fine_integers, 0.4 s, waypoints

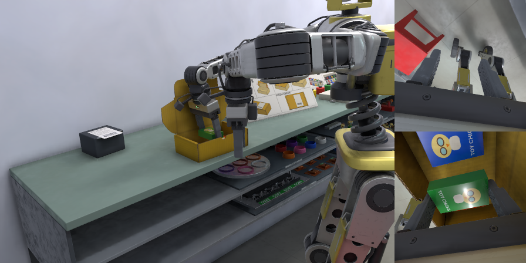R 454 -134 66, -14 -15 -98, 73 -68 0, 78. L 320 200 137, 0 0 -100, 0 -100 0, 60. Base. Camera 230 1113 487, 20 -93 -31, -98 -19 -7
45371,-13400,6629,27906,12177,-2960,7775,32019,20019,13734,-31408,-7,-18,5979,0,0,0

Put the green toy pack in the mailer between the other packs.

45360,-13420,2288,27903,12183,-2926,7292,32054,20054,13717,-31376,-81,-8,5979,-2,-2,2
